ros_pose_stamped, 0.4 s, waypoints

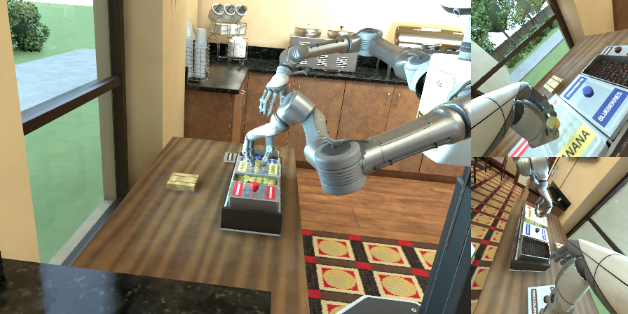R 581 -403 239, 0 0 -100, 49 87 0, 104, tips 8 -13 131, 24 113 135, 7 115 134, -11 115 130. L 622 -2 166, 0 1 -100, -96 26 0, 17, tips 15 -31 135, 26 -65 136, 6 -64 135, -11 -58 132. Base. Camera 590 1233 660, 8 -93 -37, -99 -11 7
right_pose: {position: {x: 0.5806, y: -0.4031, z: 0.2386}, orientation: {x: -0.255, y: -0.967, z: -0.002, w: 0.000}}
right_gripper: {position: 0.1037}
right_thumb: {thumb_x: 0.0085, thumb_y: -0.0125, thumb_z: 0.1315}
right_index: {index_x: 0.0244, index_y: 0.1133, index_z: 0.1345}
right_middle: {middle_x: 0.0066, middle_y: 0.1153, middle_z: 0.1341}
right_ring: {ring_x: -0.0109, ring_y: 0.1154, ring_z: 0.1304}
left_pose: {position: {x: 0.6224, y: -0.0024, z: 0.1662}, orientation: {x: -0.607, y: 0.795, z: 0.004, w: 0.001}}
left_gripper: {position: 0.0169}
left_thumb: {thumb_x: 0.0153, thumb_y: -0.0312, thumb_z: 0.1346}
left_index: {index_x: 0.0258, index_y: -0.0650, index_z: 0.1362}
left_middle: {middle_x: 0.0062, middle_y: -0.0636, middle_z: 0.1353}
left_ring: {ring_x: -0.0115, ring_y: -0.0576, ring_z: 0.1315}
base: {forward: 0.0000, left: 0.0000, turn_left: 0.000}

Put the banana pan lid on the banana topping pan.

right_pose: {position: {x: 0.5806, y: -0.4024, z: 0.2389}, orientation: {x: -0.255, y: -0.967, z: -0.002, w: 0.000}}
right_thumb: {thumb_x: 0.0088, thumb_y: -0.0127, thumb_z: 0.1320}
right_index: {index_x: 0.0249, index_y: 0.1143, index_z: 0.1328}
right_middle: {middle_x: 0.0066, middle_y: 0.1148, middle_z: 0.1336}
right_ring: {ring_x: -0.0109, ring_y: 0.1155, ring_z: 0.1304}
left_pose: {position: {x: 0.6227, y: 0.0003, z: 0.1490}, orientation: {x: -0.607, y: 0.795, z: 0.013, w: 0.005}}
left_gripper: {position: 0.0022}
left_thumb: {thumb_x: 0.0173, thumb_y: -0.0508, thumb_z: 0.1291}
left_index: {index_x: 0.0233, index_y: -0.0514, index_z: 0.1313}
left_middle: {middle_x: 0.0067, middle_y: -0.0581, middle_z: 0.1334}
left_ring: {ring_x: -0.0115, ring_y: -0.0580, ring_z: 0.1315}
base: {forward: -0.0005, left: -0.0009, turn_left: 0.000}
